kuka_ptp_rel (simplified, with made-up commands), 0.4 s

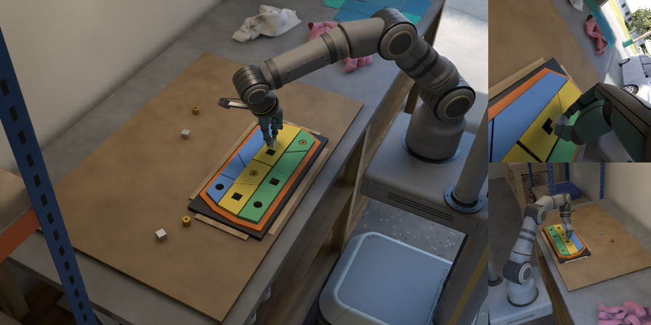R joints -42 37 5 71 -17 99 137, 388 268 924, -14 13 -98, -4 -99 -13, 7, tips 13 25 104, 13 51 106, 6 38 53. Torso joints 481. Base. Camera -33 1183 1798, 34 -64 -69, -87 -48 1

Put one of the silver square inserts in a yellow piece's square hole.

PTP_REL {A1 -0.19, A2 0.22, A3 0.02, A4 -0.01, A5 -0.12, A6 -0.37, A7 0.08}
GRIP(0.0)
